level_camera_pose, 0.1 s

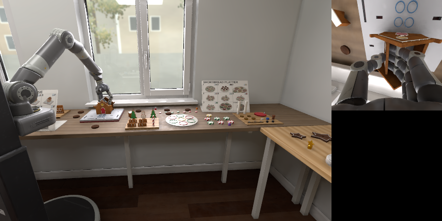R -512 398 1404, 23 97 2, -97 23 -5, 1, tips 0 -13 176, 30 11 178, 0 11 178, -30 11 178. Base. Camera 505, 0 32 95, 100 1 0
R372599601523597502403523495001t500500500i500500500m500500500r500500500 B500500500

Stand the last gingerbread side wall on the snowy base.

R372600601523597501403523494000t500519491i500490496m500491497r500490495
